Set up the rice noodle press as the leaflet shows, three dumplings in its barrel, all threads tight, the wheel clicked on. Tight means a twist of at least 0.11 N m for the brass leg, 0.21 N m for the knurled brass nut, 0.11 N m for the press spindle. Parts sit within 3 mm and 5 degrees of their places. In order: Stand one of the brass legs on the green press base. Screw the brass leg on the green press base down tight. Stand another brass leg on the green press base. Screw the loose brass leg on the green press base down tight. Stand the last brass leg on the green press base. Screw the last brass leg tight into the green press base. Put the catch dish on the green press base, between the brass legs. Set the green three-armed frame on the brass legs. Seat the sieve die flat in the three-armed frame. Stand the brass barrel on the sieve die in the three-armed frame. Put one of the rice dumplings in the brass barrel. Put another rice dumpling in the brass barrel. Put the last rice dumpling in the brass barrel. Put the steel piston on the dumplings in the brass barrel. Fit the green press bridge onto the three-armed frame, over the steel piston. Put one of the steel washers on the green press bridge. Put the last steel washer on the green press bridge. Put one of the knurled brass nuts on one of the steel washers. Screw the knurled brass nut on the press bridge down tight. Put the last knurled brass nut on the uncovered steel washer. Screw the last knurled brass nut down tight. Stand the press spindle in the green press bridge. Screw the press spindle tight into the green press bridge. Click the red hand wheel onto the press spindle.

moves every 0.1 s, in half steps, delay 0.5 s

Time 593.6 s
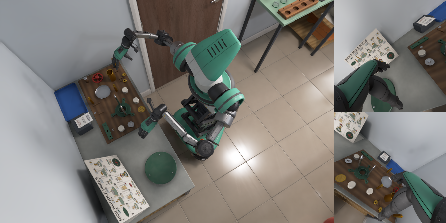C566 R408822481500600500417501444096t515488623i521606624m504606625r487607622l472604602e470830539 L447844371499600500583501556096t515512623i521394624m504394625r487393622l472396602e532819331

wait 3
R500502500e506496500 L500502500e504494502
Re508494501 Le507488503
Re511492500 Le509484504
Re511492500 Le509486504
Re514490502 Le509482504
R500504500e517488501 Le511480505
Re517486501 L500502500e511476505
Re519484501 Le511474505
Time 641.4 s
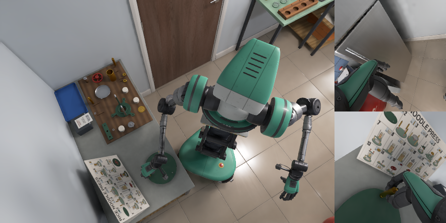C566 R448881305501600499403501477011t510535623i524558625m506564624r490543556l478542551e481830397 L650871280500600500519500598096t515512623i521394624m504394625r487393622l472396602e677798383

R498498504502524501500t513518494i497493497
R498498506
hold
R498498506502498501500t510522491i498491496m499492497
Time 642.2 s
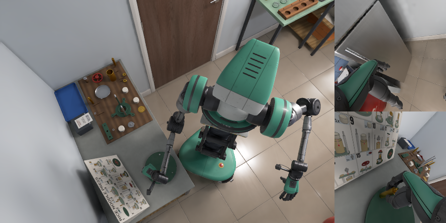C566 R447881304500600500419500559011t516535624i524558625m506564624r490543556l478542550e492832372 L650871280500600500519500598096t515512623i521394624m504394625r487393622l472396602e676798383

R504498506502494501500t493489503i501503500m500504500
R506500507503488499500t493490503i501504501m500504501
R504502506501450498500t494493502i500504501m500504501e474498556
R500502504501412498500t495496500i500503500
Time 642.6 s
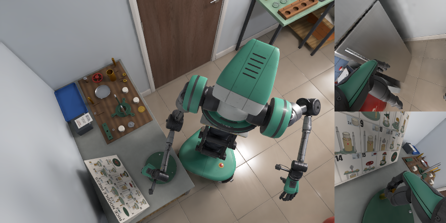C566 R446881304500600500410500544000t526546620i523556624m506561624r490543556l478542550e490832377 L649871280500600500519500598096t515512623i521394624m504394625r487393622l472396602e677798383

R500502504501392498500t496497500i500502500m500501500
R501502503500388500500m500498500e433462604
R502500501498388499500m500497500
R502500501499396497500t496499500i500499501m500499501r500497510l501497509
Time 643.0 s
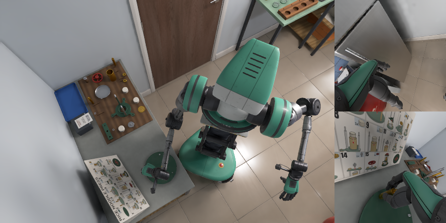C566 R447881305500600500404500528015t521533624i524560625m506566624r490543556l478542550e488832382 L650871280500600500519500598096t515512623i521394624m504394625r487393622l472396602e677798383

R500498500499436497500i500497501m500497501
Rt498499500i500496500m500496500
R503498499498498499500i500494499m500495500
R502498501500504500500i500499499m500495500
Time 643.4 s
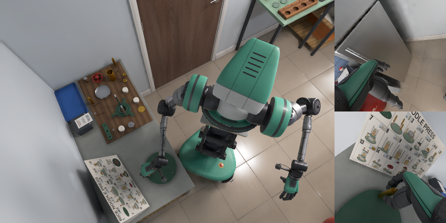C566 R447881305499600501414500450019t518530624i524562625m506565624r490543556l478542550e474825403 L650871281500600500519500598096t515512623i521394624m504394625r487393622l472396602e677798383

R502500501500504500500m500496500
Rm500495500
R502500501500504500500t501510498i499493499m500496498r500500499l500500499
R502500501500506500500t502521493i498488496m499491495r500500497l500500498
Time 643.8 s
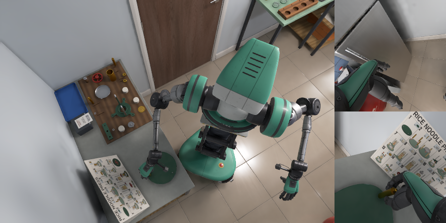C566 R447881305500600500431500428017t515529624i524560626m506561625r490540566l479539559e468820408 L650871281500600500519500598096t515512623i521394624m504394625r487393622l472396602e677798383

R502500501500512500500t504529488i497484494m499486492l501500497
R502500501500518500500t504527489r500500497
R500498500500522500500t503520493i497487495m500489495r500500497l501501497
R500498500500522500500
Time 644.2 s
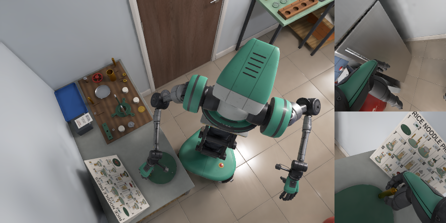C566 R447881305500600500429500430015t515530624i524560625m506559626r490540566l479539559e469820407 L650871281500600500519500598096t515512623i521394624m504394625r487393622l472396602e677798383

R500498500500522500500t505523492i497486495m500488494r500500497l500500498
R500500500500524500500t506526490i497485494m499486493r500501497l500500498
R502500501500524500500t507527489l500500498
R502500501502522501500t508528489m499485493r500501497l500501498
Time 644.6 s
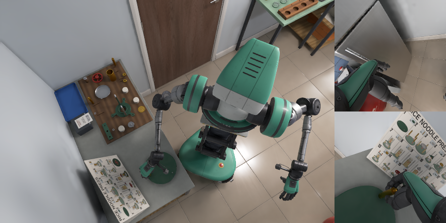C566 R447881305500600500421500439011t513533623i524558625m506558625r490540562l479539556e472823406 L650871281500600500519500598096t515512623i521394624m504394625r487393622l472396602e677798383

Rt509527489r500501498l500501498
R500498500500504500500
Ri495485494r500501499l500501499
hold
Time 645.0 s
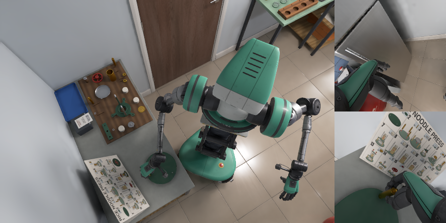C566 R447881305500600500411500454010t511533623i525557625m505558625r490541559l479540553e476826403 L650871281500600500519500598096t515512623i521394624m504394625r487393622l472396602e677798383

R501500498500502500500t510527488i495484493r500501499
R501500498500508500500e499500493
R501500498500516500500
R500500500500520500500
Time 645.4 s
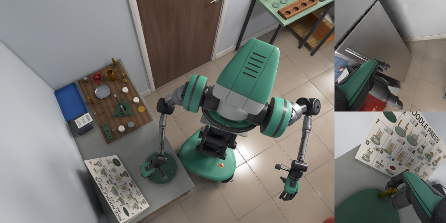C566 R447881305500600500409500459010t511533623i525557625m506558625r490542556l478541551e477827401 L650871281500600500519500598096t515512623i521394624m504394625r487393622l472396602e677798383

R500500500500522500500t512527488
R500500500500522500500
R500500500500522500500
R500498500500520500500t514528488m499485492
R500498500500520500500
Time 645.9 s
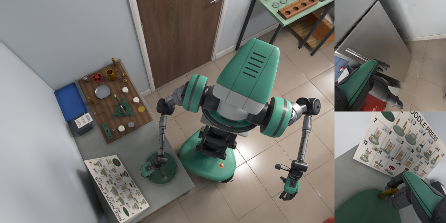C566 R447881305500600500406500466010t511533623i525557625m506558625r490543556l478541551e478828399 L650871281500600500519500598096t515512623i521394624m504394625r487393622l472396602e677798383

R500500500500522500500
R500498500500520500500t515528488
R500498500501514498500
hold
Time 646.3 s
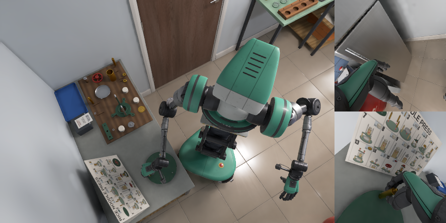C566 R447881305499600500402499481010t510533623i525557625m506559625r490543556l478541551e481830395 L650871281500600500519500598096t515512623i521394624m504394625r487393622l472396602e677798383

R502498501500502500500t517528488
hold
R500498500500498500500
R500500500500482500500
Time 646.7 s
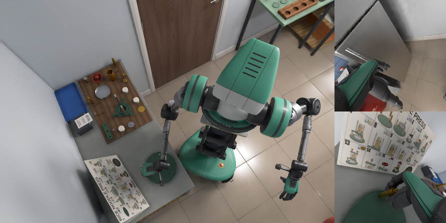C566 R447881305500600500400500495009t510533623i525556625m506559625r490543556l478541551e484831392 L650871281500600500519500598096t515512623i521394624m504394625r487393622l472396602e677798383

R500500500500468500500t514522492i496488495m499488494
R500498500501474498500t504508498i499496498m500496498
R500500500501488498500t498500500i500499500m500501500
R500500500500496500500t498499499i500500499m501502500
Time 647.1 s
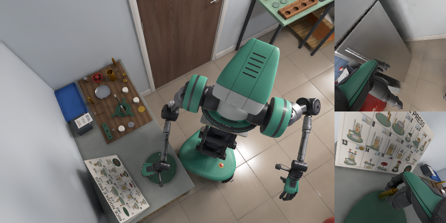C566 R447881305500600500400500495010t510533623i525556625m506559625r490543556l478541551e483831392 L649871281500600500519500598096t515512623i521394624m504394625r487393622l472396602e677798383

R500500500500494500500t498499499i500501499m500502500
R502500501500482500500t499498500i500502500m500502500
R501498503500474500500t505503500i499499500m500497499r500498510l501498508
R499498502500482500500t505511498i498494499m500493497r500498508l501498507
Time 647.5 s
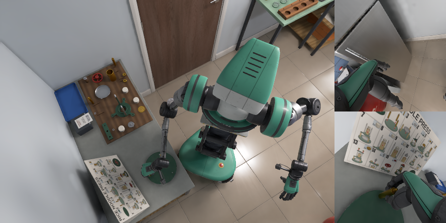C566 R447881305500600500403500478011t512532623i525558625m506559625r490543556l478541551e481830397 L650871281500600500519500598096t515512623i521394624m504394625r487393622l472396602e677798383

R498500499500496500500t505518495i497490497m500490496r500499503l501499503
R500500500500502500500t503516496i498491497r500500497l500500498
R500500500500504500500t503518494i498491496m500492496
R500500500500504500500t503519493i498490496m499491496r500500497l500501498
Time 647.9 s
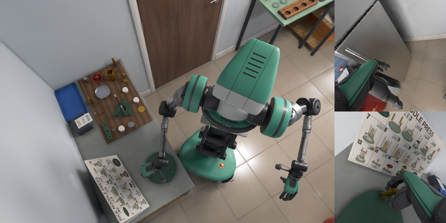C566 R447881305500600500405500468016t510530623i525560625m506562626r490543556l478541551e479828400 L650871280500600500519500598096t515512623i521394624m504394625r487393622l472396602e677798383

R500500500500504500500r500501497l501501498
Rt503519494l501501498
R500500500500504500500r500501498l500501498e497498497
R500500500500512500500e501502492
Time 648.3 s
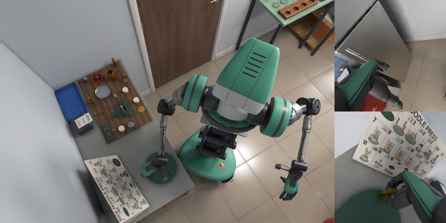C566 R447881305500600500407500464012t513532623i524559625m506559625r490541561l479540555e478828400 L650871281500600500519500598096t515512623i521394624m504394625r487393622l472396602e677798383

R500500500500520500500
R500500500500522500500r499501499l500501499
R500500500500522500500
R498500499500524500500t505520493m500490496
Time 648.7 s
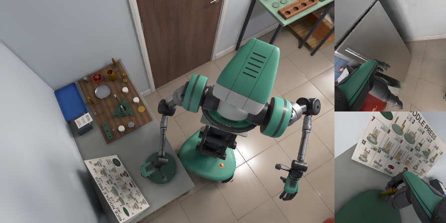C566 R447881305500600500406500466011t513533623i524559625m505559625r490541558l479541553e479828399 L650871281500600500519500598096t515512623i521394624m504394625r487393622l472396602e677798383

R498500499500524500500t506522492i497488496m500488495r500501499
R499498502500522500500t507525490i497487495m500487494
R499500502500522500500t508526489m500486493
Rt509526489
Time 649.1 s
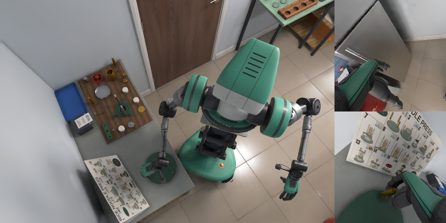C566 R447881305500600500402500480011t511533623i524558625m505560625r490542557l478542552e481830395 L650871281500600500519500598096t515512623i521394624m504394625r487393622l472396602e677798383

Rt510526489
R499498502500502500500
hold
hold
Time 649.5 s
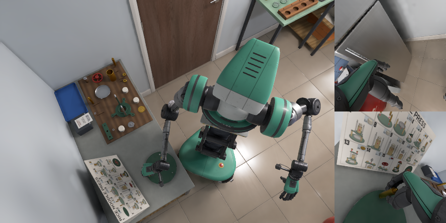C566 R447881305500600500400500497010t509534623i525557625m506560625r490543556l478542551e484832391 L650871280500600500519500598096t515512623i521394624m504394625r487393622l472396602e677798383

R499498502500508500500t512526489m499485493
R499498502500516500500
R499500502502520501500
R499498502500522500500
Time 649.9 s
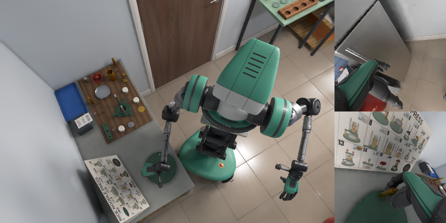C566 R447881305500600500400500501009t509534623i525557625m506560625r490543556l478542551e485832390 L650871281500600500519500598096t515512623i521394624m504394625r487393622l472396602e677798383

R500498500500522500500
R500498500500520500500t514526489i496487495
R500498500500512500500
hold
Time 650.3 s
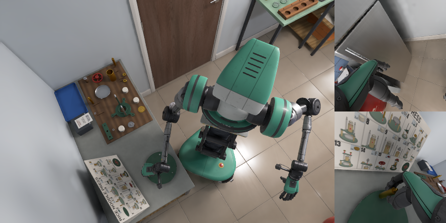C566 R447881305500600500400500509009t508534623i525557625m507560625r490543556l478542551e486832388 L650871280500600500519500598096t515512623i521394624m504394625r487393622l472396602e677798383

Rt516526488i496487494
R499498502500502500500
R499498502500498500500
R500498500500482500500
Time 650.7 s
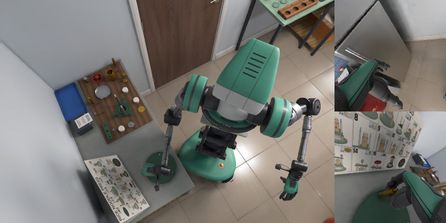C566 R447881305500600500403500523009t508535623i525557625m506560625r490543556l478542551e488833384 L650871280500600500519500598096t515512623i521394624m504394625r487393622l472396602e677798383

R500498500500468500500t513520493i497490496m499489495
R500498500500474500500t504507499i499497499m500496499
R498500499500488500500t499500500i500499500m500501500
R500500500501494498500t498499500i500501500m500502500e490496504
R500500500501496498500t499499499i500501500m500503500
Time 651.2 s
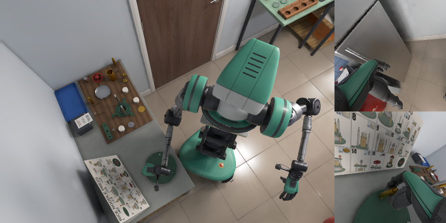C566 R447881305500600500402500518009t508535622i525557625m506559625r490543556l478542551e487833386 L650871280500600500519500598096t515512623i521394624m504394625r487393622l472396602e677798383

R500500500500498500500t500499499i500502499m500503500
Rt501495500i500507500m500506500r500499501l500499501
Rt504494501i499508500m500504500r500499502l500500503
Rt505496502r500498506l500499504
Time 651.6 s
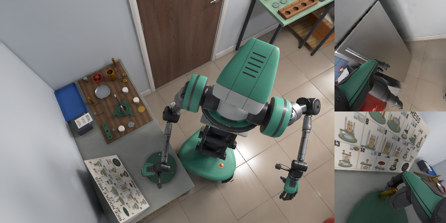C566 R447881305500600500400500504013t508532623i526558625m506561625r490543556l478542551e485832389 L650871281500600500519500598096t515512623i521394624m504394625r487393622l472396602e677798383

R500498500t505499501i499502500r500499504l501498506
R500488500i499500500r500499507
R500476500t502501500l500499502
R498460499r500499504l500500502
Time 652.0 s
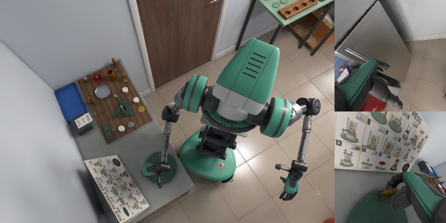C566 R447881305500600500400500503022t509528623i525565625m506566625r490542557l478542552e485832390 L650871281500600500519500598096t515512623i521394624m504394625r487393622l472396602e677798383

R496448498t501497500i500503500m500504500
R484442498500498500500t501495500i500505500m500505500
R467444497500494500500l501499501
R445456497500490500500
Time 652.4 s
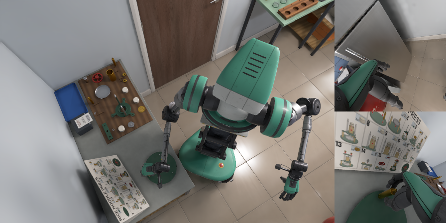C566 R447878305500600500400500503025t514527624i524567625m506566625r490541564l478540558e484832390 L650871281500600500519500598096t515512623i521394624m504394625r487393622l472396602e677798383

R426474495501486498500
R409494495501484498500e457474499
R398510495500484500500
R405518495499484502500
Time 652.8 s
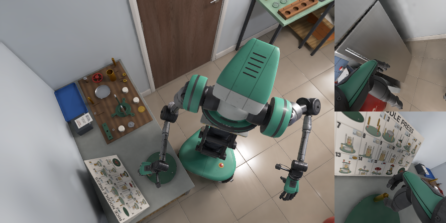C566 R443867305499600500400499501033t515523624i524571625m506571625r490540566l478540559e481830389 L650871281500600500519500598096t515512623i521394624m504394625r487393622l472396602e677798383

R419522497499486502500
R440520499499488502500
R458514498499492502500
R478508500
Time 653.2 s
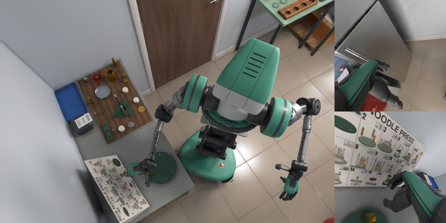C566 R425865304500600501401500490034t515522624i524571625m506571625r490540566l479539560e473825388 L650871281500600500519500598096t515512623i521394624m504394625r487393622l472396602e677798383

hold
hold
hold
hold
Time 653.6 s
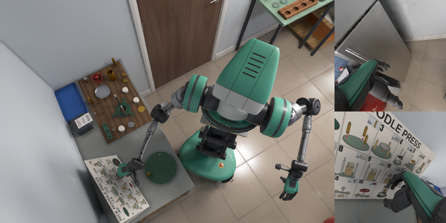C566 R411869303500600501402500481034t515522624i524571625m506571625r490540566l479539560e469822387 L650871281500600500519500598096t515512623i521394624m504394625r487393622l472396602e677798383

B499498499
B496493496
B493488493
B490484489
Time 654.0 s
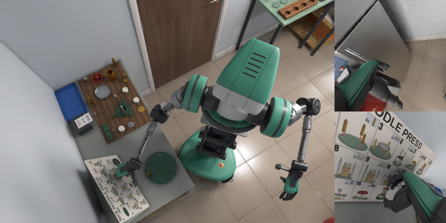C566 R410869303499600500402500481034t515522624i524571625m506571625r490540566l479539560e468822387 L650871281500600500519500598096t515512623i521394624m504394625r487393622l472396602e677798383

B488480486
B485476484
B483472482
B481469479
B479466477
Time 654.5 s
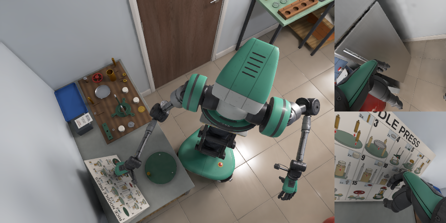C566 R407869308499600501402499482034t515522624i524571625m506571625r490540566l479539560e465822393 L646871282500600500521500598096t515512623i521394624m504394625r487393622l472396602e673798385

B477463476
B477461474
B476460473
B475460473
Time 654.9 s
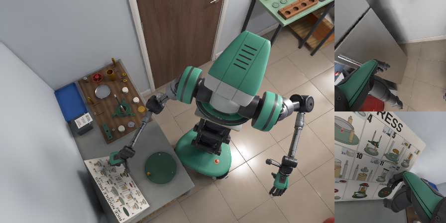C566 R395869327499600501401499487034t515522624i524571625m506571625r490540566l479539560e458822410 L633871289500600500526500597096t515512623i521394624m504394625r487393622l472396602e665798390

B475460473
B475460473
B476461474
B477462475
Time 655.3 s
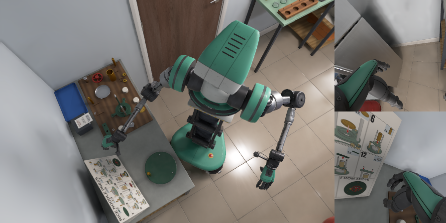C566 R380869356499600500400499495034t515522624i524571625m506571625r490540566l479539560e449822434 L614871299500600500533500594096t515512623i521394624m504394625r487393622l472396602e654798398

B478464476
B480467478
B482470480
R502498496500500500500 B484474483
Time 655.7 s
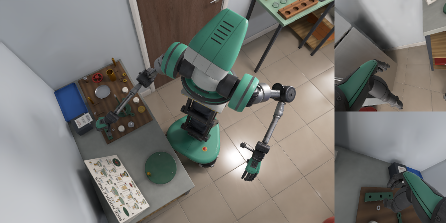C566 R367869388500600501400500503034t515522624i524571625m506571625r490540566l479539560e442822459 L596871312500600500541500591096t515512623i521394624m504394625r487393622l472396602e644798407

B486478485
B489481488
B492485491
B494491494
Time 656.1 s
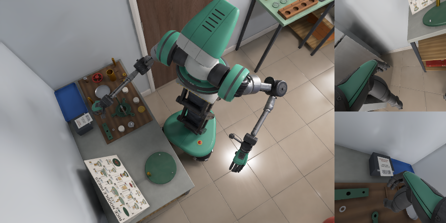C566 R357869416500600500401500510034t515522624i524571625m506571625r490540566l479539560e438822481 L580871325500600499547500588096t515512623i521394624m504394625r487393622l472396602e635798415

B497496497
hold
hold
R501500498
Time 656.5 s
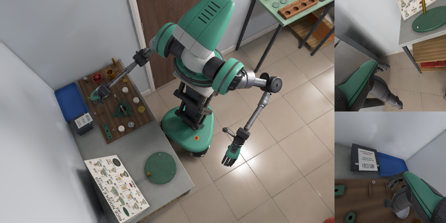C566 R353869433500600500401500514034t515522624i524571625m506571625r490540566l479539560e436822494 L572871333500600499551500586096t515512623i521394624m504394625r487393622l472396602e631798421

hold
hold
hold
hold
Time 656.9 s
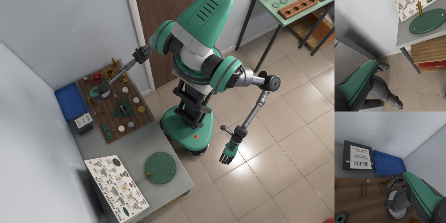C566 R352869437500600500401500515034t515522624i524571625m506571625r490540566l479539560e436822496 L570871334500600500551500586096t515512623i521394624m504394625r487393622l472396602e630798421

hold
R492492503500498500500
R480486507500496500500
R466484514500494500500
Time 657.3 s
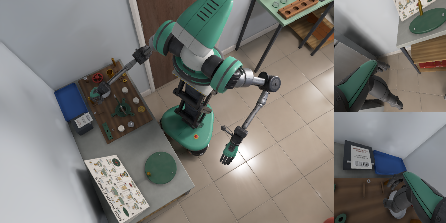C566 R352869437500600500401500515034t515522624i524571625m506571625r490540566l479539560e436822496 L570871334500600500551500586096t515512623i521394624m504394625r487393622l472396602e630798421

R456484517500492500500
R446488521500492500500
R441492523500490500500
R446498521500490500500
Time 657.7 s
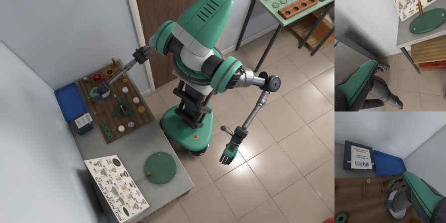C566 R351868437500600501401500514034t515522624i524571625m506571625r490540566l479539560e435821496 L570871334500600500551500586096t515512623i521394624m504394625r487393622l472396602e630798421

R456504518499492502500
R469508513499494502500
R482510508
R492506503
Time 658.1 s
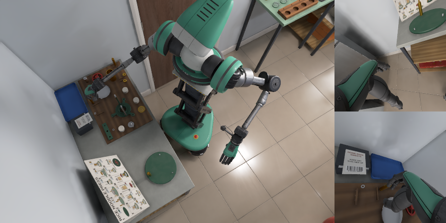C566 R341866441500600501400500508034t515522624i524571625m506571625r490540566l479539560e430817494 L570871334500600500551500586096t515512623i521394624m504394625r487393622l472396602e630798421

hold
hold
hold
hold
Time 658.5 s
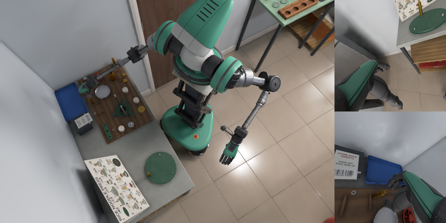C566 R332867444500600500400500502034t515522624i524571625m506571625r490540566l479539560e427814492 L570871334500600500551500586096t515512623i521394624m504394625r487393622l472396602e630798421

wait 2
R500510500
R500520500
R500532500
R498542499500498500500
R498548499
